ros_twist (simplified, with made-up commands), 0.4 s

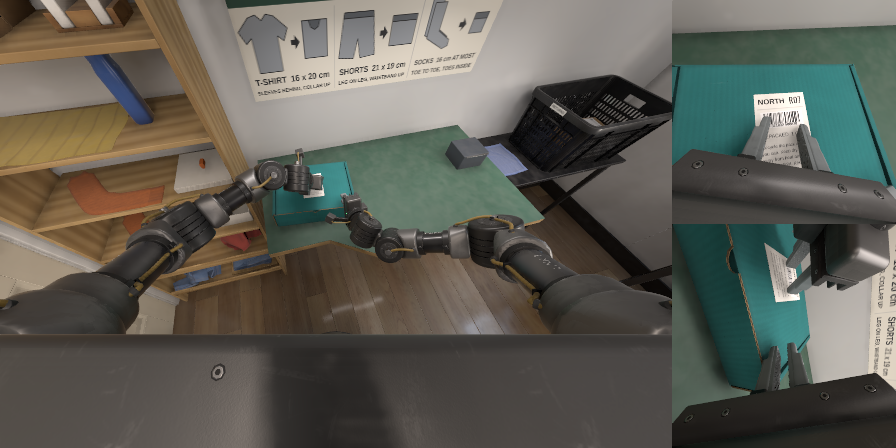R 622 -29 91, 88 26 -40, 38 11 92, 11. L 698 91 90, 64 -10 -77, -16 -99 0, 38. Base. Head 0 57. Camera 118 0 712, 54 0 -84, 0 -100 0

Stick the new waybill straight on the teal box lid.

right_twist: {linear: {x: 0.000, y: 0.000, z: 0.000}, angular: {x: 0.00, y: 0.00, z: 0.00}}
right_gripper: {position: 0.012}
left_twist: {linear: {x: 0.056, y: 0.010, z: 0.001}, angular: {x: 0.00, y: 0.00, z: 0.00}}
left_gripper: {position: 0.038}
cmd_vel: {linear: {x: 0.000, y: 0.000}, angular: {z: 0.000}}
head: {pan: 0.00, tilt: 0.00}
